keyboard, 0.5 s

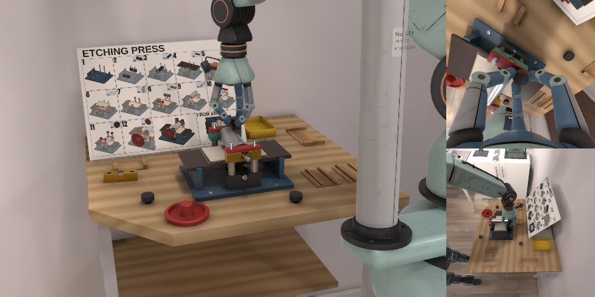R 20 360 1114, 0 100 0, 95 0 32, 21, tips 0 -17 145, 11 15 145, -19 1 145. Base. Camera 482, -1 36 93, 100 2 0

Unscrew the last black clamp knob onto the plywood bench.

> s1 q61 x15 thumb -1 0 1 middle 0 1 1
